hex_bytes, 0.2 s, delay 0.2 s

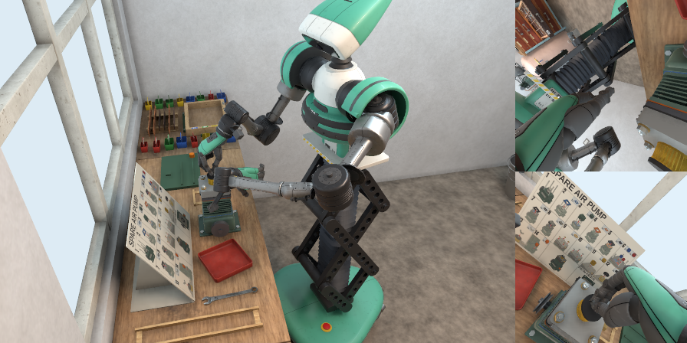R -186 816 1222, 1 100 0, -97 1 -26, 0, tips 14 44 123, 24 52 125, 7 52 124, -10 43 56, -22 42 50. L -87 822 1207, -20 22 95, -86 -51 -7, 10, tips 69 -88 87, 29 -109 120, 5 -116 127, -18 -110 121, -41 -93 104. Base. Camera 1057, -2 56 83, 100 4 0

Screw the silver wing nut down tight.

8078078017F980D9D9FFF800800800800800800800800800800800800800800800800800800800800800E63800800800800800800800800800800800800800800800800800800
